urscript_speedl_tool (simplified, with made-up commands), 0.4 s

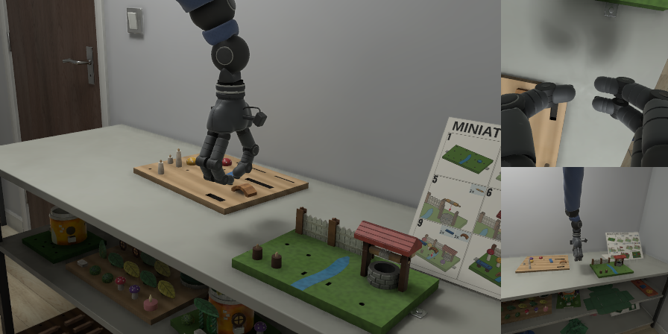R -34 369 1080, 1 100 0, -63 1 -78, 23, tips 0 -24 159, 15 22 160, -15 22 160. Base. Camera 475, 1 30 95, 100 -2 0

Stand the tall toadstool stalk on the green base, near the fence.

speedl(in_tool([-0.208, -0.114, -0.005, 0.00, 0.01, -0.42]), a=5)
rq_move(215)
set_thumb([0.000, 0.000, 0.000])
set_index([0.000, 0.000, 0.000])
set_middle([0.000, 0.000, 0.000])
set_base([0.000, 0.000, 0.000])
